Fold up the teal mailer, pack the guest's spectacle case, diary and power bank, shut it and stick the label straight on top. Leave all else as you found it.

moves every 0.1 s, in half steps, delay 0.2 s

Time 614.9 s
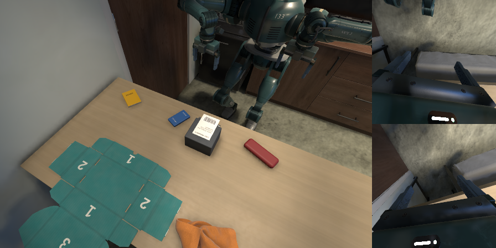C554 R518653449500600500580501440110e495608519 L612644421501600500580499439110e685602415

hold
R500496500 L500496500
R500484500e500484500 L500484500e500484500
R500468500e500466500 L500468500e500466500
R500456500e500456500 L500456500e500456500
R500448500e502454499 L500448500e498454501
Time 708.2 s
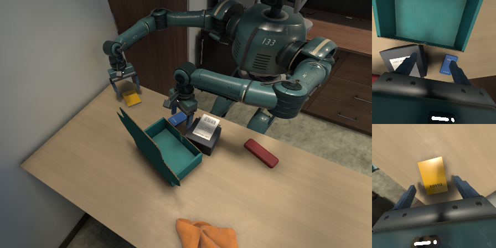C554 R423672421508599487413501451095e462616489 L488657368493600493437501578082e557597339

L493584561509502492500
L494556534
L497520511
hold
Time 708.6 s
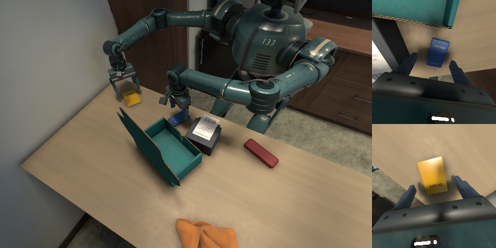C554 R423671421508599487413501451095e462616489 L486673385501600500439501579082e549606347

hold
R500502500
hold
L500498500
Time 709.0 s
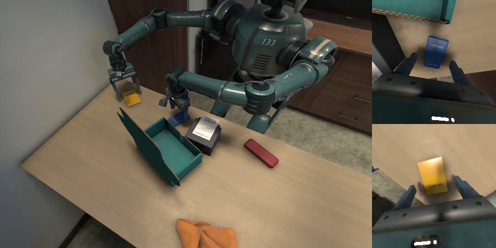C554 R423671421508599487413501451095e462616489 L486674385501600500439500579082e549606346

L501496501
hold
hold
hold
L503530503500502500500
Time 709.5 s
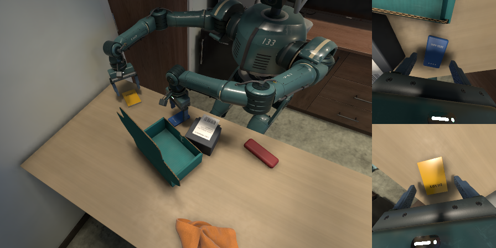C554 R423672421508599487413501451095e462616489 L486673385500600500439500579082e549606346

L506558506500504500488
L506556506
L503538503500500500465
L500520500
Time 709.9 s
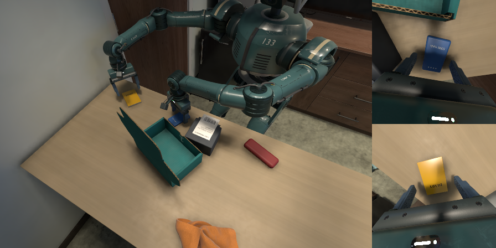C554 R423672421508599487413501451095e462616489 L487682386501600500440500580073e548611347

hold
hold
hold
hold
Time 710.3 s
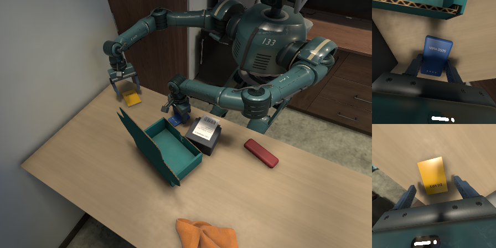C554 R423672421508599487413501451095e462616489 L487684386501600500440500580056e548612347

L501496499
L501472499
L499440499500498500500
L496408484500482500500
L493392467500464500500
L489404446500446500500
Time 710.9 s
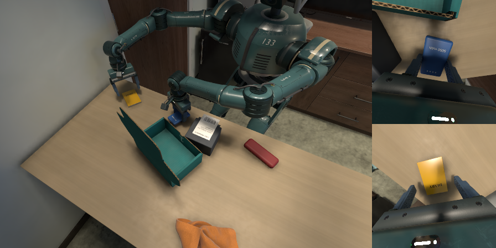C554 R423672421508599487413501451095e462616489 L487676386501600500438500578056e549606346

L485428431500430500500
L482458419500412500500
L481484412500400500500
L478504407500396500500
